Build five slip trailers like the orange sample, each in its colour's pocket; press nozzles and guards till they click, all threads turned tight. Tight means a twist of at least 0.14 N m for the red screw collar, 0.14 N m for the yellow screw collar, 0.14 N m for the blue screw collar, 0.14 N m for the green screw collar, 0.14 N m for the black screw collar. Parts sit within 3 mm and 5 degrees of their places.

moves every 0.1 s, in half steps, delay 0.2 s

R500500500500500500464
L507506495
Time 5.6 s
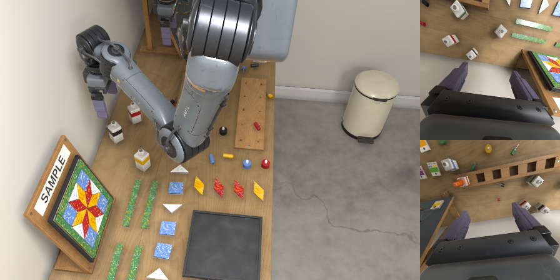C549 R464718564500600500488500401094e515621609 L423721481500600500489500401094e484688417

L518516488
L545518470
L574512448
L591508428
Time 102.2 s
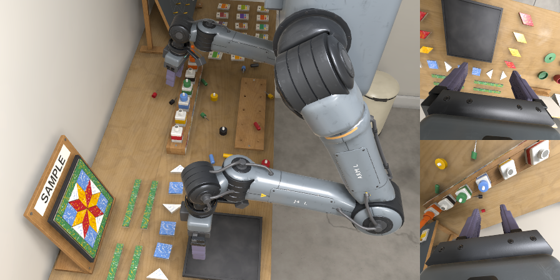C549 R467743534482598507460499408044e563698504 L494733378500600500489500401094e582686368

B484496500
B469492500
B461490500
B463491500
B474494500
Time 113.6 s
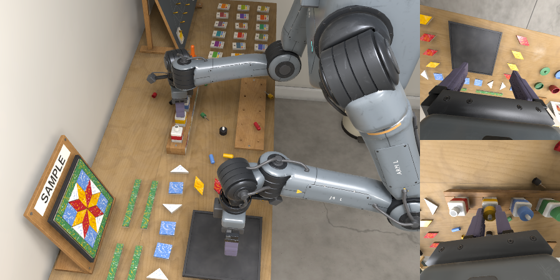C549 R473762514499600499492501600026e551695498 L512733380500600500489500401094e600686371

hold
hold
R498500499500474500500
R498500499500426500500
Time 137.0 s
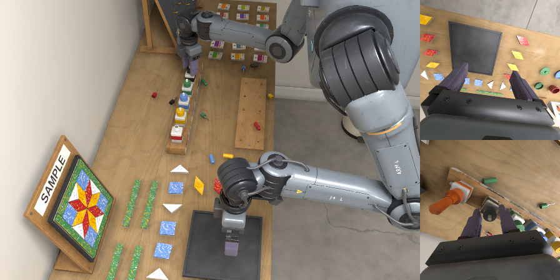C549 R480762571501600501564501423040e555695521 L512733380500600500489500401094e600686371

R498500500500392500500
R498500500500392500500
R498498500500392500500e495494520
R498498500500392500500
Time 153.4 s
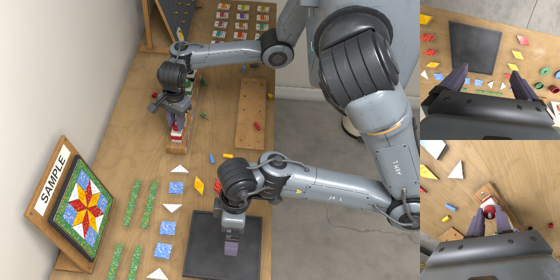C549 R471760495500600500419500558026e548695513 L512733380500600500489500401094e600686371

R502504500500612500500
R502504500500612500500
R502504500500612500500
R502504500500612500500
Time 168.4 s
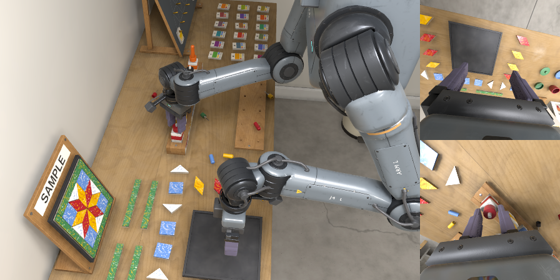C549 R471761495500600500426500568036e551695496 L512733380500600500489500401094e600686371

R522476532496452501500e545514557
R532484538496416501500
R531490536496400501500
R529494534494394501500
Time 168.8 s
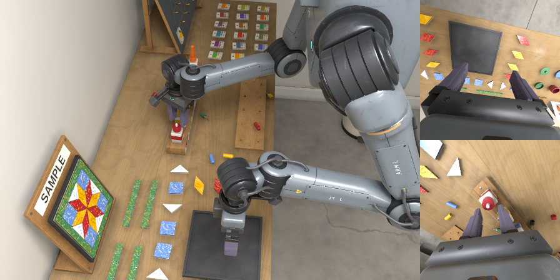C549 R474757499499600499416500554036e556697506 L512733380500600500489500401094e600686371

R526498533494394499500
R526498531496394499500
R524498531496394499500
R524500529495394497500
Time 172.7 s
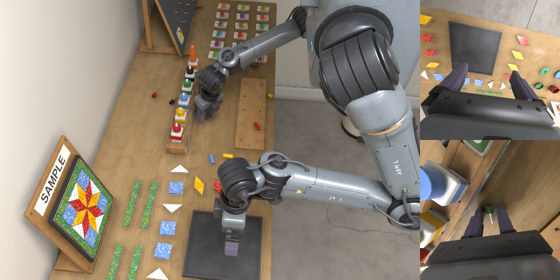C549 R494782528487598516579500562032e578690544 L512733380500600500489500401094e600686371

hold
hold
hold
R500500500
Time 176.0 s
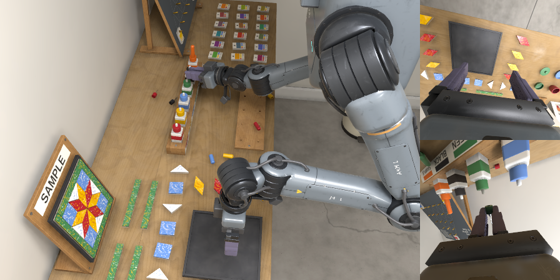C549 R478747550419527551446499416014e602693506 L512733380500600500489500401094e600686371

R500510498
hold
hold
hold
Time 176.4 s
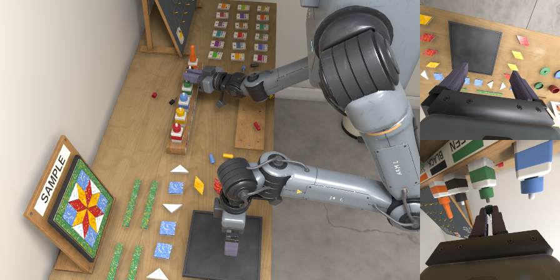C549 R477751553417521552446500416014e597695507 L512733380500600500489500401094e600686371

R500504500
R498506499
R498508499500500498500
R498512499
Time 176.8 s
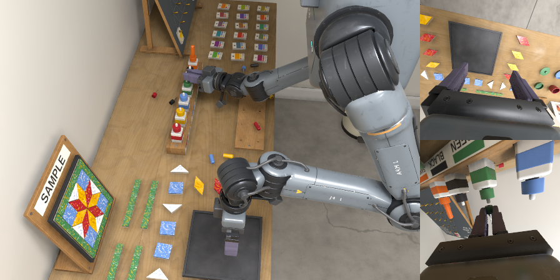C549 R477752553417521552446500416014e597695507 L512733380500600500489500401094e600686371

R500512500
R500510500
hold
hold
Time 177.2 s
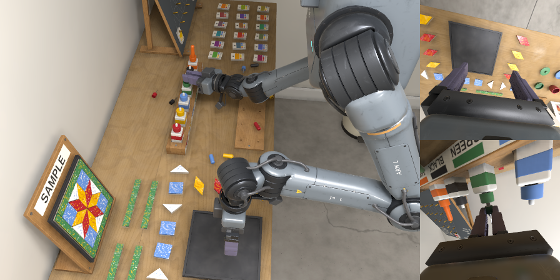C549 R476753553418521552446500416014e596695507 L512733380500600500489500401094e600686371

R504514499
R504520499
R504524499497500495500
R506528499
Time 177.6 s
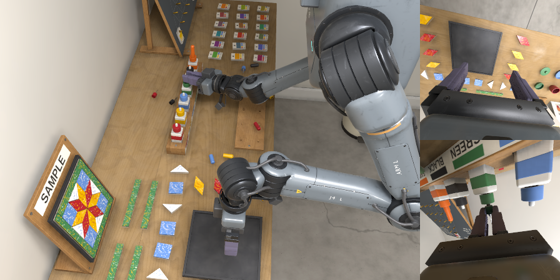C549 R476754553417520553446500416014e595695507 L512733380500600500489500401094e600686371

R507532496496500491500
R507534496493500489500
R507536496
R507532496496500491500
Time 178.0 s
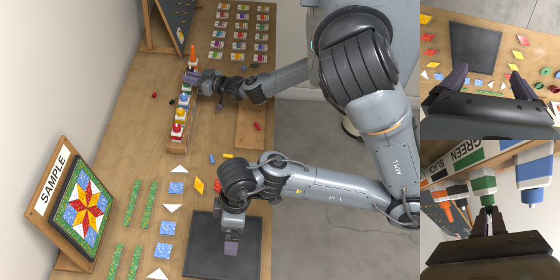C549 R476755553417520553446500416014e595695506 L512733380500600500489500401094e600686371

hold
R507530496
R505522497496500493500
R503512497497500495500
R502504500499500496500
R502496500500498498500
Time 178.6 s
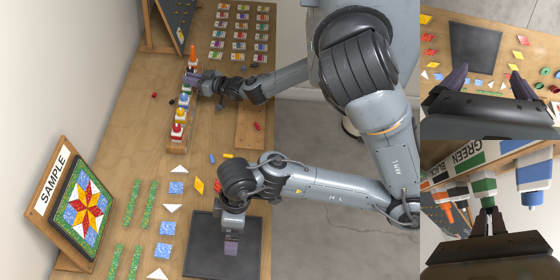C549 R477755553417521553446500416014e595695506 L512734380500600500489500401094e600686371

hold
R500496500500500500500
hold
hold
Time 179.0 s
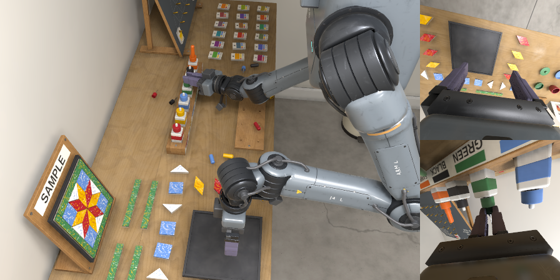C549 R477755553417522552447500415014e595695507 L512733380500600500489500401094e600686371

hold
R500502500500500500519
R500506500
hold
R502498500
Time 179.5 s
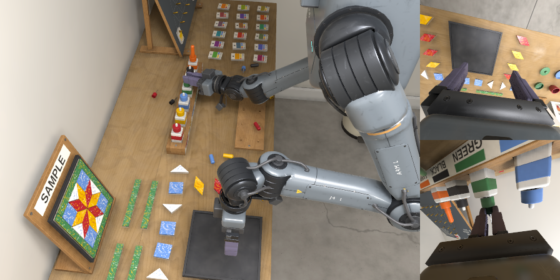C549 R477755552418522552447500415014e595695507 L512733380500600500489500401094e600686371

R511484493
R520474489497496497500
R527476491488472478500
R530482497482444459500
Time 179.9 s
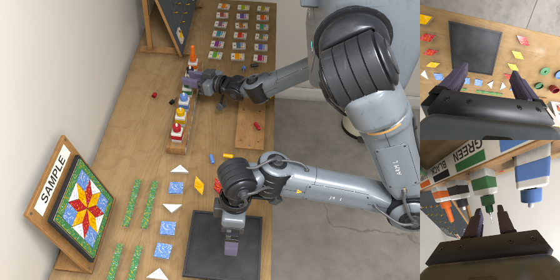C549 R478754552417522552447500415033e597695506 L512733380500600500489500401094e600686371

R540492511485430448500
R546502522491426445500
R553508532497426445500
R562510543503426446500
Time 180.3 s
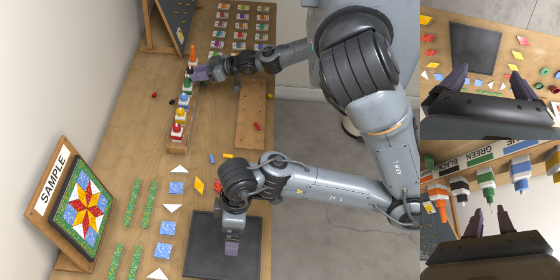C549 R485750551414548519479501402033e613684531 L512733380500600500489500401094e600686371

R572510552513422443500
R579510563523418443500
R586508576532416445500
R589506585540416451500
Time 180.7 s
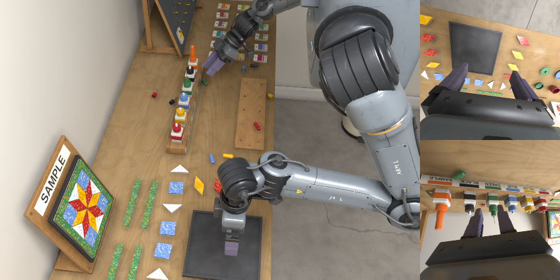C549 R498752559443580479536502407033e605663569 L512733380500600500489500401094e600686371

R591508593550416459500
R590516599555418466500
R583534595554426475500
R571552588548438484500
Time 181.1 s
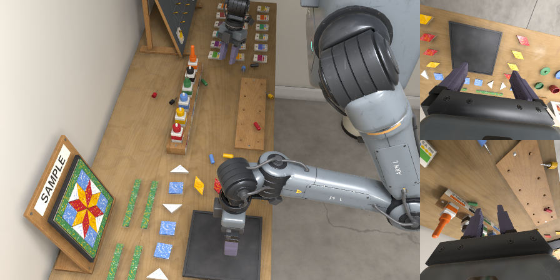C549 R517754577489598486585502448033e587644586 L512733380500600500489500401094e600686371

R550568562533462492500
R524574529516484498500
R504562509
R499542502
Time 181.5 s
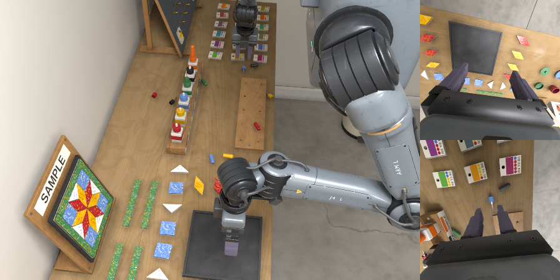C549 R533765595502598518600500491033e586644586 L512733380500600500489500401094e600686371

R499522502
hold
hold
R500512498500506500500
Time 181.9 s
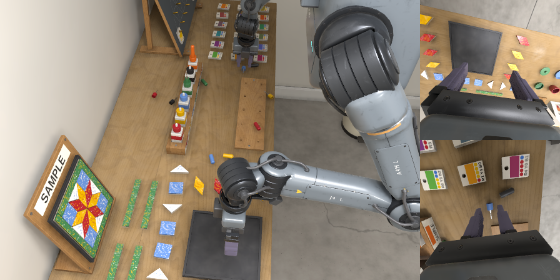C549 R533775596501598521600500493033e586652582 L512733380500600500489500401094e600686371

R499526496500512498500
R499528494
R498522499502504500500
R499516502
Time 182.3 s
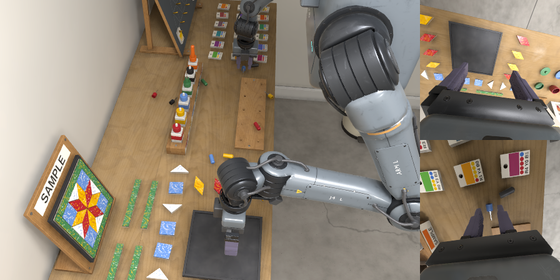C549 R533778596503598520599500489033e585656581 L512733380500600500489500401094e600686371

R500512500
hold
hold
hold
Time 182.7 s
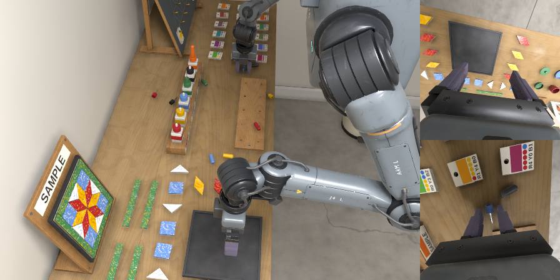C549 R533782596503598521599499487033e584659578 L512733380500600500489500401094e600686371

R500500500500500500467
hold
hold
hold
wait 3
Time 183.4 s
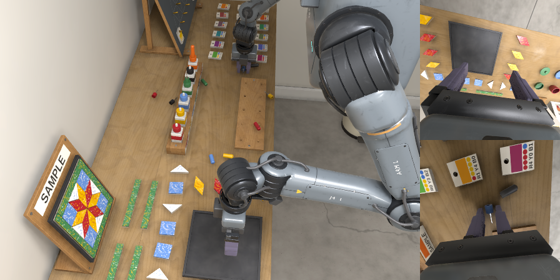C549 R533782596503598521599499487019e584659578 L512733380500600500489500401094e600686371

hold
R500488500
R500468500
R495440495499502502500
R485412481494502501500
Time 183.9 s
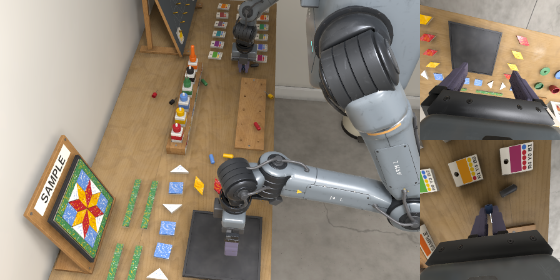C549 R533780595503598521599500487015e584659579 L512733380500600500489500401094e600686371

R469406458482512502500
R446418431465532509500
R430440406450550516500
R416462393438564525500
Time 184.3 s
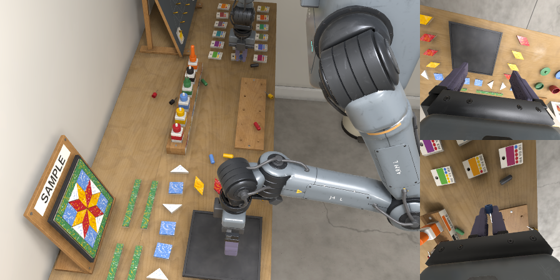C549 R528761589501599512598501479015e585646585 L512733380500600500489500401094e600686371

R408480386435572536500e543552467
R403488390440576548500e574578441
R404492400446578556500
R407490414457574562500
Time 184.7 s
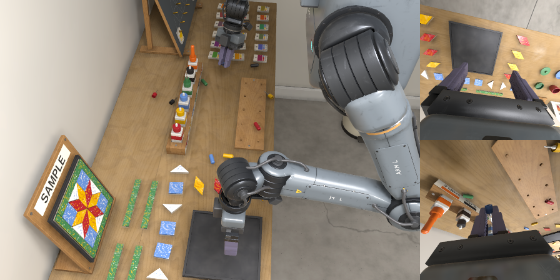C549 R509754565475593473576501435015e589650583 L512733380500600500489500401094e600686371

R411488423468572563500
R419488431477570565500
R425488438487566563500
R435492444493558557500
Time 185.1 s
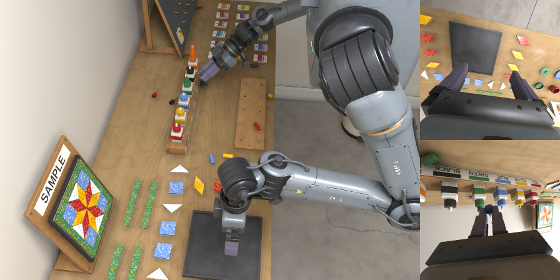C549 R489751546423560477529500404015e608672558 L512733380500600500489500401094e600686370

R444496450499546548500
R465506467503528528500
R483512481501510512500
R495508495501502504500
